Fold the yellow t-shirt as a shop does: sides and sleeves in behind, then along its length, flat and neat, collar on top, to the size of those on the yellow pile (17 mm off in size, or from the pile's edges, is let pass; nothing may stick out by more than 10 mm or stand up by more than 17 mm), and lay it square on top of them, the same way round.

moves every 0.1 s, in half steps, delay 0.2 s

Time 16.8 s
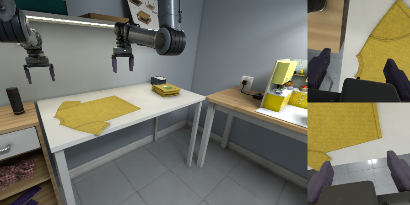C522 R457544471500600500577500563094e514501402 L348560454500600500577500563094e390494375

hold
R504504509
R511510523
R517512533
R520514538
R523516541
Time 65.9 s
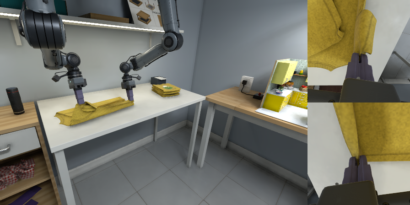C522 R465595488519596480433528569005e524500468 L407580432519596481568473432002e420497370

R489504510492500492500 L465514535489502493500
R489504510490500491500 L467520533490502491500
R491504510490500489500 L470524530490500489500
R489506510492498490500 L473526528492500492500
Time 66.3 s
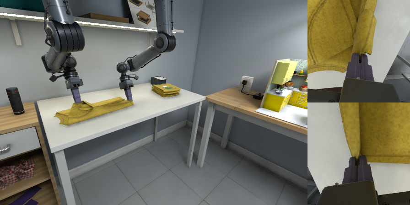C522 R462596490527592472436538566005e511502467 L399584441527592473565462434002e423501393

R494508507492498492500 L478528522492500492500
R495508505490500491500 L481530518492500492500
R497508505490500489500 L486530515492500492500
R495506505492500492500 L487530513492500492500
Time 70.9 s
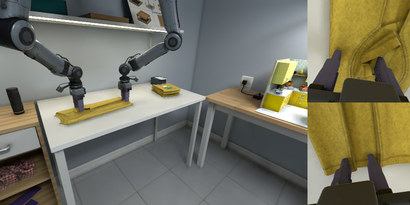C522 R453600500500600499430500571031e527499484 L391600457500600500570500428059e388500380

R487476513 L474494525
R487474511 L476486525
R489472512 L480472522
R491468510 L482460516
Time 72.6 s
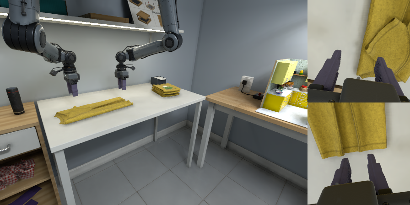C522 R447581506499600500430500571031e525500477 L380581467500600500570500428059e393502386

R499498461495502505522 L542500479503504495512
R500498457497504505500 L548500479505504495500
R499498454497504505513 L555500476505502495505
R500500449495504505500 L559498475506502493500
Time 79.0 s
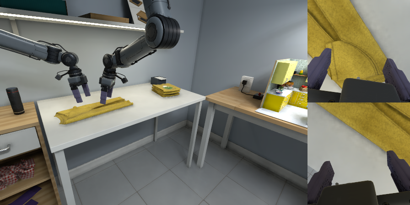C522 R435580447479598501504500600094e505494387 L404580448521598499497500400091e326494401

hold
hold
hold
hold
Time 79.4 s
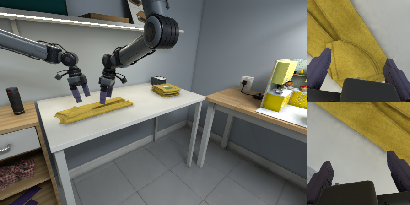C522 R435580447479598501505500600094e504494387 L404580448521598499496500400091e325494401

hold
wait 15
B497499504
B488495516
B474489533
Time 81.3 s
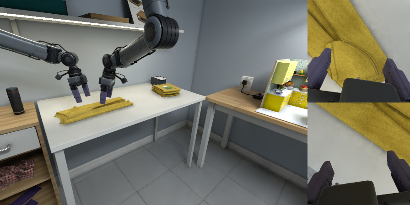C522 R435580447479598501504500600094e504494386 L404580448521598499497500400091e325494400

B462483548
B454479558
B452478561
B456480557
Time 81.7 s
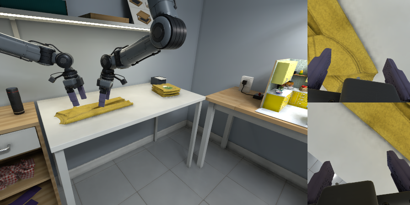C522 R436580433480598498491500600094e513494383 L406580430521598501510499401091e334494373

B464484546
B476489531
B490495514
hold
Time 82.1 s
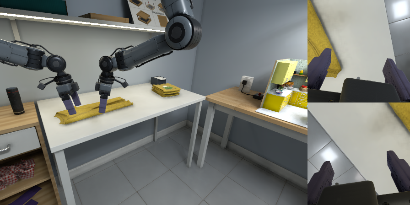C522 R440580419480598495476500597094e523494381 L410580411520598504524499403091e347494344

hold
hold
hold
hold
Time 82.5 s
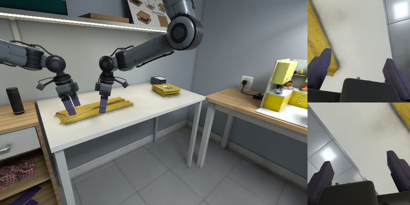C522 R439580419480598495476500597094e523494381 L410580412520598505525500403091e347494344

hold
R489498504500508500495 L492498508500508500497
R476496507500514500488 L484496517500514500500
R465496508500518500500 L476496523500520500500
R463496508500522500486 L476496523500522500500
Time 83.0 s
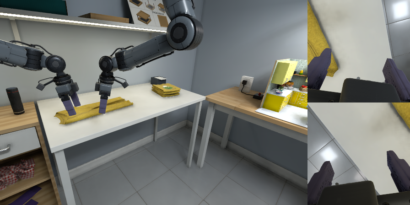C522 R439580419480598495478500598094e523495381 L409580412520598504522500403091e347495344

R458494511500526500500 L473494528500524500485
R456492512500528500490 L470494532500528500475
R452492513502530500500 L465494533500530500500
R450494513500530500490 L463494534500532500489
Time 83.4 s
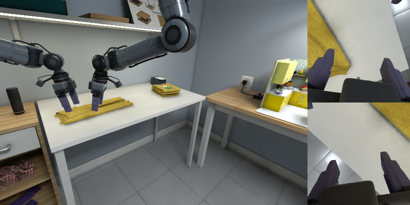C522 R429579422480598499498500600066e516498383 L403579419521598501503500400067e349497350

R445494514500532500500 L463494536498534500500
R443494513500534500489 L460494540498534500490
R445492514500534500500 L462492540500534500500
R445492514502534500491 L463492536500534500490
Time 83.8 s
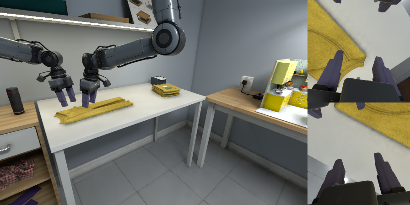C522 R417578424480598504522500598046e507501388 L395577427521598495478500402046e349500362

R447492514502532500500 L461492536500532502500
R450492513500530500491 L463494536500532500492e468488564
R452494511500530500500 L465494535500530500500e458482564
R454494512500528500493 L465494533500528500493e456478562
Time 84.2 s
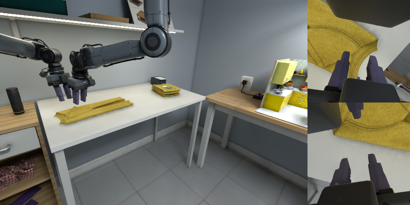C522 R405576428482598510546500589026e497503394 L386576435518598491454500411026e344498376

R458494511500526500500 L471494528500526500500e460476556
R463494510500524500495 L472496524500524500495e468476548
R468494507500520500500 L476496521500520500500e476480540
R474496504500516500500 L483496519500516500500e482484533
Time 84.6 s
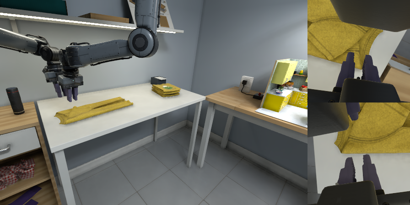C522 R396575430484598514564500577012e486503397 L379575442516598487436500423012e336493388

R487498503 L489498510
L495500503500502500500
R502500500500500500500
R500500500
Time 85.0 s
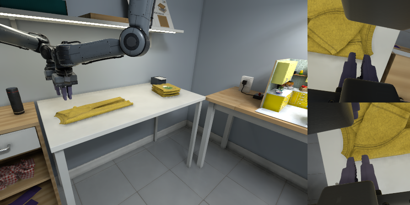C522 R391574431486598515571500570012e482503398 L375574445514598485429500430012e333491392

hold
hold
R500502500
R500502502
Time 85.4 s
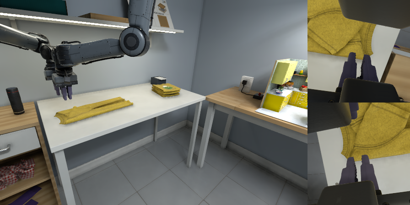C522 R391574431486598515571500570012e482503398 L375574445515598485429500430012e333491392

hold
hold
hold
R500504500 L500504500
R500516500e499514496 L500516500e501516502
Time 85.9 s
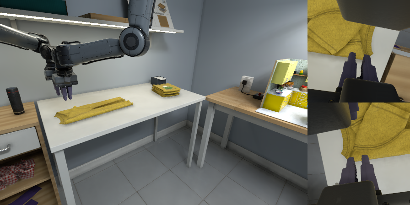C522 R391574431486598515571500570012e481503398 L376574445515598485429500430012e333491392

R500532500e499532496 L500532500e500532502
R502546499e500542498 L500544500e500542502
R500552500e499542498 L500550500e502542500
R500548500e499540498 L500548500e502542500
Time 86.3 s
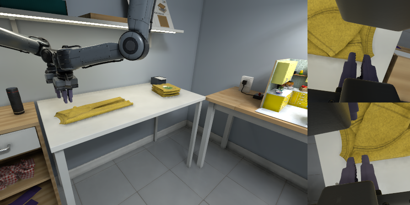C522 R391579431485598515571500570012e481506397 L376579445514598485429500430012e333495392

R500538500e500540500 L500540500e500540500
R500536500e502540500 L500538500e500540500
R500536500e502540500 L500536500e500540500
R500526500e503540505 L500526500e498538501
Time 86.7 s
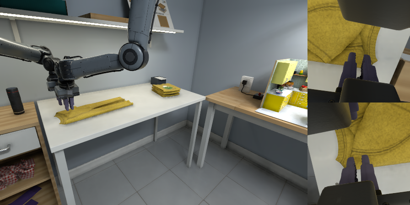C522 R391591431485598515571500570012e481517397 L376591445515598485429500430012e333506392

R500510500
hold
hold
hold
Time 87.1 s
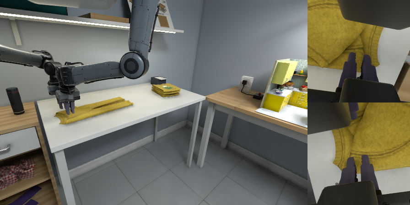C522 R391594431485598515571500570012e481523398 L376594445515598485429500430012e333511392

hold
R500510500 L500510500
R498522500 L500520500e497496505
R499528498 L500528498e492494508
R498528500 L498530500e497498505
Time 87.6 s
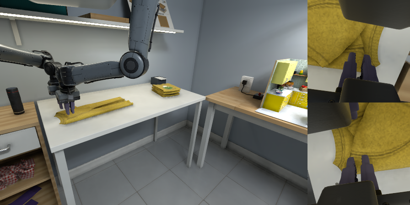C522 R391596431486598515571500570012e481522397 L376595445515598485429500430012e333511393

R500528500 L500530498
R500524498 L502524499
hold
hold
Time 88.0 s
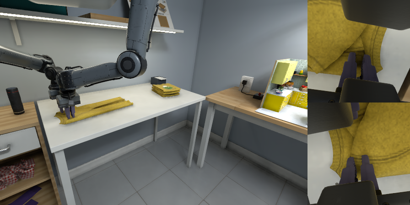C522 R391602431486598515571500570012e479522395 L376602445514598485429500430012e333511393

L498500501
R500502500
hold
hold
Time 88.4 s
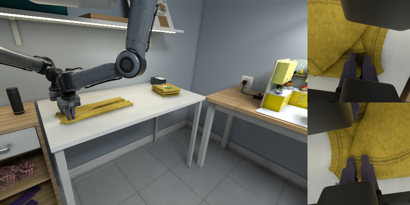C522 R391603431486598515571500570012e479522395 L375603445515598485429500430012e333511393

hold
R500498502
L502500500
hold
hold
